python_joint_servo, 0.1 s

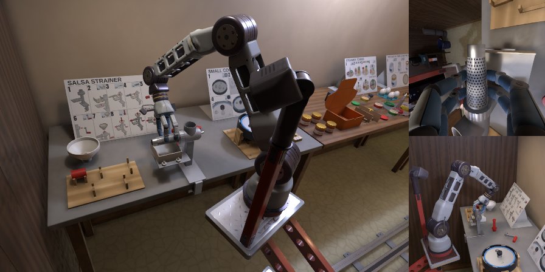R joints -15 28 103 18 84 22, 645 181 172, -60 15 -78, 76 -20 -62, 26, tips 19 -21 145, 18 22 145, -18 24 146, -18 -24 146. Torso joints 429. Base. Camera 13 639 734, 57 -59 -57, -67 -74 10
arm.servo_j([-0.266, 0.484, 1.804, 0.311, 1.465, 0.390])
arm.gripper.move(0.026)
arm.move_thumb(0.019, -0.021, 0.145)
arm.move_index(0.018, 0.022, 0.145)
arm.move_middle(-0.018, 0.024, 0.146)
arm.move_ring(-0.018, -0.024, 0.146)
torso.move(0.429)
base.move(0.000, 0.000, 0.000)

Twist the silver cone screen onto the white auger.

arm.servo_j([-0.308, 0.371, 1.902, 0.244, 1.276, 0.444])
arm.gripper.move(0.012)
arm.move_thumb(0.019, 0.009, 0.130)
arm.move_index(0.018, -0.021, 0.120)
arm.move_middle(-0.018, -0.019, 0.122)
arm.move_ring(-0.018, 0.020, 0.121)
